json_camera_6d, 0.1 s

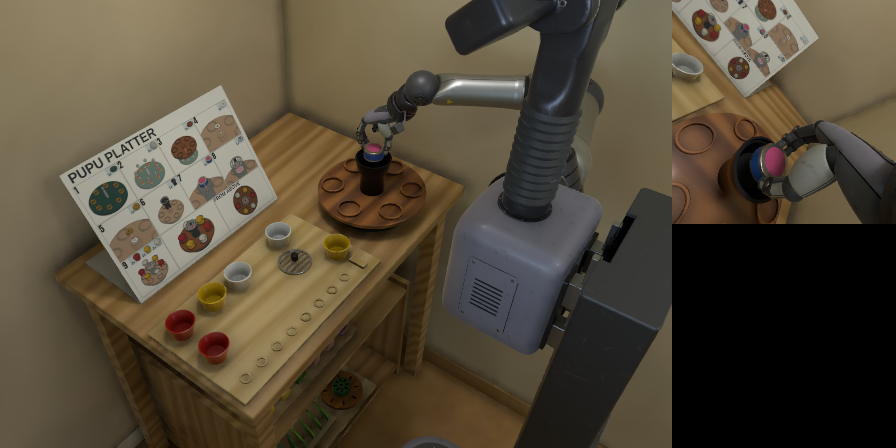R 87 -175 1367, 0 73 68, -80 -40 44, 39, tips 13 12 104, 20 65 105, 5 63 105, -8 36 47. Base. Camera 975, 0 -73 -68
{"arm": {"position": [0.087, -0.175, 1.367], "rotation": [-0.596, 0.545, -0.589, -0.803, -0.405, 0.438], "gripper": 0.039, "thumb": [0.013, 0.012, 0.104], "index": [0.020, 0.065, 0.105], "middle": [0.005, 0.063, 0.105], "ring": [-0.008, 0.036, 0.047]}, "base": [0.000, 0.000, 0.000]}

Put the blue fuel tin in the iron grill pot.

{"arm": {"position": [0.086, -0.173, 1.370], "rotation": [-0.596, 0.545, -0.589, -0.803, -0.405, 0.438], "gripper": 0.024, "thumb": [0.013, 0.024, 0.103], "index": [0.019, 0.059, 0.104], "middle": [0.005, 0.057, 0.103], "ring": [-0.008, 0.036, 0.047]}, "base": [0.000, 0.000, 0.000]}
